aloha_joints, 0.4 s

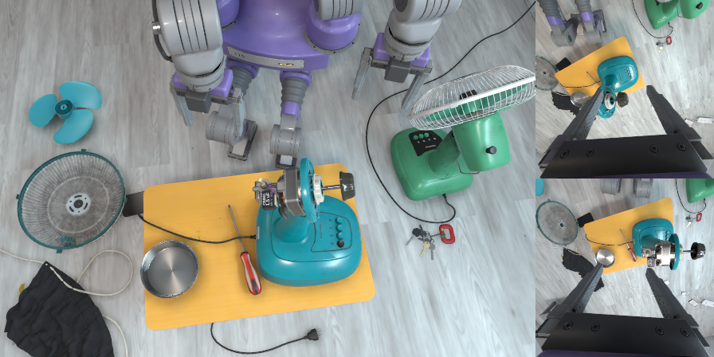R joints -25 16 57 -6 78 25, 461 17 922, 0 0 -100, 0 100 0, 80. L joints 22 -12 67 5 77 -23, 331 298 911, 0 0 -100, 0 100 0, 80. Torso joints 63. Camera 810 194 1548, -39 -9 -92, -22 97 0
[0.389, -0.205, 1.164, 0.091, 1.352, -0.399, 1.00, -0.431, 0.288, 0.994, -0.101, 1.356, 0.443, 1.00, 0.063]

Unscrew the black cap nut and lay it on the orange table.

[0.509, -0.148, 1.278, 0.319, 1.423, -0.590, 1.00, -0.467, 0.302, 1.053, -0.066, 1.353, 0.657, 1.00, 0.063]
